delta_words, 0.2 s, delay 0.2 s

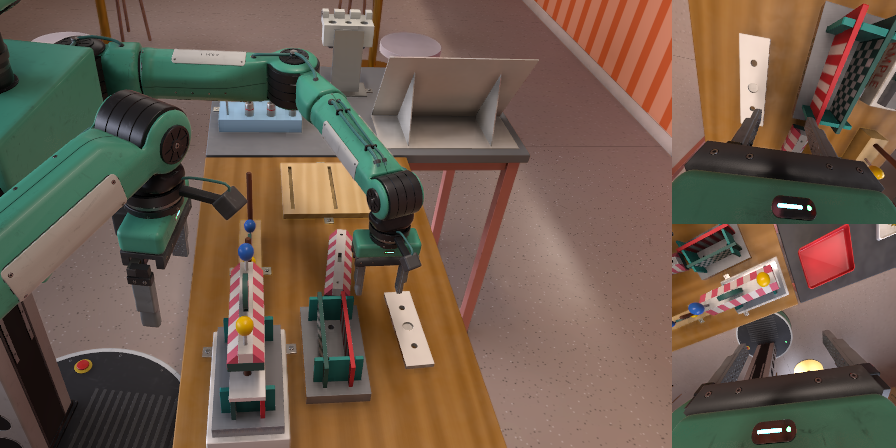R -172 533 523, 0 100 0, -8 0 -100, 110. L 131 779 774, -1 100 0, -99 -1 -13, 64. Base. Camera 890, 4 63 77, 100 -7 0

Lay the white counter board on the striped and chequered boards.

R left 1 L right 62 down 54 away 22 ccw 1 tipright 1 open 6 B500500500
